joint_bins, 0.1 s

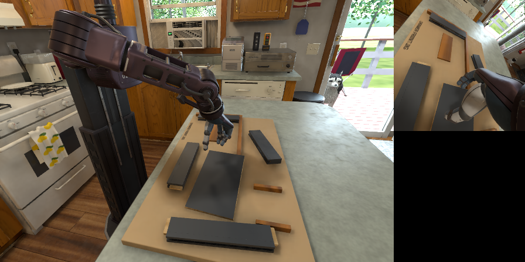R joints 102 33 -124 82 122 -46 -42, 538 -115 88, -6 -22 -97, 25 94 -23, 59, tips 13 3 104, 20 75 106, 5 75 105, -8 34 56, -18 33 50. Torso joints 768. Base. Camera 730 -560 400, -43 77 -48, 88 47 -3

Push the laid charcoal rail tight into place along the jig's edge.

131 139 125 146 99 139 173 189 128 128 128 128 128 128 128 128 128 128 128 128 128 128 128 128 128 128 128
